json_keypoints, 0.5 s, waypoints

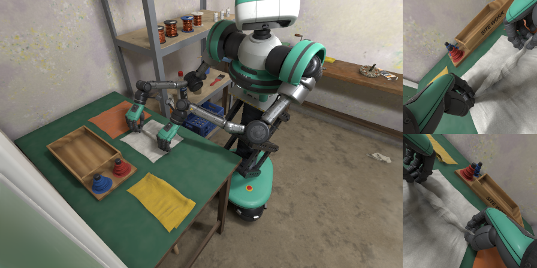R 544 -311 795, 1 -1 -100, 94 35 1, 0, tips 16 42 122, 21 57 125, 4 57 125, -13 53 122, -28 55 109. L 509 -116 794, 2 0 -100, -100 1 -2, 0, tips 16 -44 122, 21 -58 125, 4 -57 124, -12 -54 122, -27 -56 110. Base. Camera 824 493 1488, -48 -55 -68, -74 67 -1
{"right": {"points": [541.8, -310.2, 914.7, 534.1, -314.4, 794.6, 552.9, -307.5, 794.8], "thumb": [16.1, 42.5, 122.4], "index": [21.2, 57.0, 125.1], "middle": [4.3, 57.4, 124.8], "ring": [-12.7, 53.1, 121.7], "little": [-27.6, 54.7, 109.1]}, "left": {"points": [507.0, -116.3, 914.3, 499.1, -116.2, 794.2, 519.1, -116.4, 794.5], "thumb": [15.9, -44.2, 121.6], "index": [21.2, -57.9, 124.6], "middle": [3.8, -56.8, 124.3], "ring": [-12.3, -54.1, 121.6], "little": [-27.4, -56.1, 109.6]}, "base": [0.0, 0.0, 0.000]}

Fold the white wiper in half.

{"right": {"points": [542.0, -307.9, 942.9, 534.1, -312.1, 822.9, 552.9, -305.1, 823.0], "thumb": [17.0, 53.3, 118.2], "index": [20.8, 49.4, 122.6], "middle": [4.3, 53.3, 122.8], "ring": [-12.7, 52.3, 121.7], "little": [-27.5, 54.6, 109.1]}, "left": {"points": [510.6, -116.3, 942.7, 502.1, -115.1, 822.6, 522.1, -115.2, 822.8], "thumb": [17.0, -53.4, 118.5], "index": [20.7, -51.1, 122.5], "middle": [4.0, -54.9, 123.6], "ring": [-12.3, -54.1, 121.7]}, "base": [-0.1, 0.1, 0.000]}
